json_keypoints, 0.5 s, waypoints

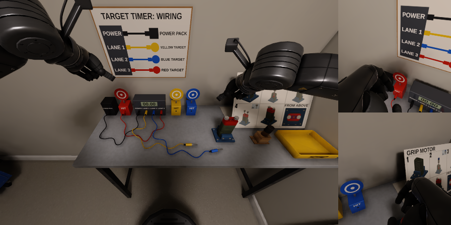R 488 -208 252, 33 34 -88, 71 -71 0, 15, tips 17 26 106, 17 68 108, 7 43 74, -10 41 66, -21 39 59. L 487 203 332, 40 -40 -83, -71 -70 0, 14, tips 17 -26 106, 17 -68 108, 7 -44 74, -10 -40 66, -21 -39 59. Base. Head 0 38. Camera 114 -1 502, 74 0 -67, 0 -100 0
{"right": {"points": [447.8, -248.4, 357.6, 475.2, -195.8, 251.9, 500.0, -220.5, 251.8], "thumb": [17.0, 25.9, 106.3], "index": [17.1, 68.2, 107.7], "middle": [6.5, 43.5, 73.8], "ring": [-10.1, 40.6, 65.8], "little": [-21.1, 39.2, 59.4]}, "left": {"points": [439.4, 250.2, 431.0, 474.8, 190.5, 331.6, 499.1, 214.6, 331.6], "thumb": [17.2, -26.5, 106.3], "index": [17.1, -67.7, 107.7], "middle": [6.6, -43.7, 74.2], "ring": [-9.7, -40.4, 65.8], "little": [-21.4, -38.8, 59.3]}, "base": [0.0, 0.0, 0.000], "head": [0.000, 0.664]}

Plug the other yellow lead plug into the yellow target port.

{"right": {"points": [447.9, -247.8, 357.8, 475.1, -195.3, 251.9, 500.0, -220.1, 251.8], "thumb": [17.0, 25.7, 106.3], "index": [16.8, 68.1, 107.7], "middle": [6.5, 43.5, 73.9], "little": [-20.8, 39.2, 59.5]}, "left": {"points": [439.5, 251.1, 430.7, 474.9, 191.3, 331.3, 499.2, 215.5, 331.3], "thumb": [17.3, -26.4, 106.3], "index": [17.0, -68.1, 107.8], "middle": [6.6, -43.8, 74.4], "ring": [-9.7, -39.7, 65.3], "little": [-21.0, -38.9, 58.7]}, "base": [-15.5, -105.2, -0.002], "head": [0.001, 0.663]}
